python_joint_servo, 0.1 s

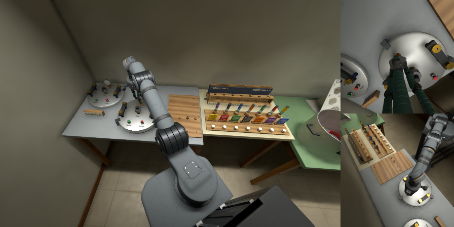R joints -6 7 69 39 -22 78 12, 761 4 121, 10 0 -99, -58 -81 -6, 35. Torso joints 826. Base. Head -28 51. Camera 9 133 834, 55 -30 -78, -47 -88 0
arm.servo_j([-0.097, 0.120, 1.203, 0.679, -0.382, 1.367, 0.209])
arm.gripper.move(0.035)
torso.move(0.826)
base.move(0.000, 0.000, 0.000)
head.move(-0.490, 0.893)

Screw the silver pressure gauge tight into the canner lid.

arm.servo_j([-0.157, 0.195, 1.225, 0.634, -0.394, 1.391, 0.677])
arm.gripper.move(0.031)
